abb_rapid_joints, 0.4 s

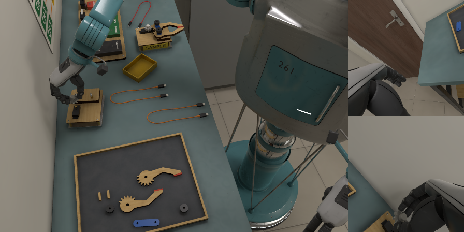R joints 92 82 -97 101 54 -59 65, 492 -515 137, 1 1 -100, 84 -55 1, 20, tips 15 28 125, 23 64 125, 6 63 125. L joints 30 36 -29 143 25 -111 49, 393 194 150, 0 0 -100, -100 0 0, 96, tips 15 12 123, 21 -106 124, 4 -106 125. Torso joints 344. Base. Camera 742 67 814, -46 -36 -81, -62 79 0
T_ROB_R: MoveAbsJ [91.5,81.6,-97.1,100.5,53.5,-58.6,65.2], vmax, fine, tool0;
T_ROB_R: g_MoveTo 20.4;
T_ROB_R: Set_thumb [14.5,27.9,124.7];
T_ROB_R: Set_index [23.4,63.6,125.5];
T_ROB_R: Set_middle [6.2,63.1,125.2];
T_ROB_L: MoveAbsJ [30.3,35.5,-29.3,142.9,24.7,-110.7,48.8], vmax, fine, tool0;
T_ROB_L: g_MoveTo 96.0;
T_ROB_L: Set_thumb [15.2,12.0,123.1];
T_ROB_L: Set_index [21.2,-105.7,124.2];
T_ROB_L: Set_middle [4.1,-106.2,125.3];
Set_torso [344.1];
Set_base [0.0,0.0,0.0];

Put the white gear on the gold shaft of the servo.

T_ROB_R: MoveAbsJ [84.3,80.9,-99.7,95.0,48.1,-50.1,71.5], vmax, fine, tool0;
T_ROB_R: g_MoveTo 5.9;
T_ROB_R: Set_thumb [16.4,46.5,119.4];
T_ROB_R: Set_index [22.9,53.9,122.6];
T_ROB_R: Set_middle [5.6,55.2,122.0];
Set_base [0.1,0.0,0.0];
